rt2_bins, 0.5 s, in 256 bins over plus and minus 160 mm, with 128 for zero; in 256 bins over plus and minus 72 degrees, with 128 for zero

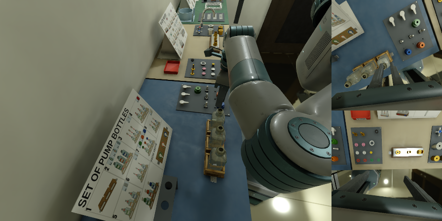R 439 -381 277, 0 0 -100, 0 -100 0, 128. L 421 264 181, 0 0 -100, -17 -98 0, 24. Base. Camera 441 742 662, 28 -58 -77, -93 -36 -7

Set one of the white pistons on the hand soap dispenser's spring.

0 128 127 128 128 128 128 0 158 71 76 128 128 147 207 128 128 128
